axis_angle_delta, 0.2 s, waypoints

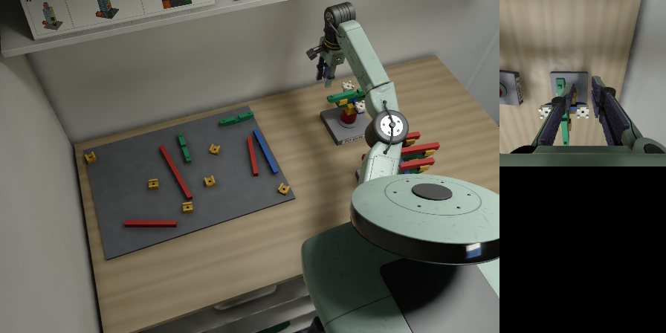R 846 -212 228, 3 0 -100, 100 1 3, 30. Base. Camera -95 398 1250, 54 -20 -81, -33 -94 1

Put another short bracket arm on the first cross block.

position: 2.0 5.3 -1.4; rotation: 0.20 -0.98 0.00 1.1
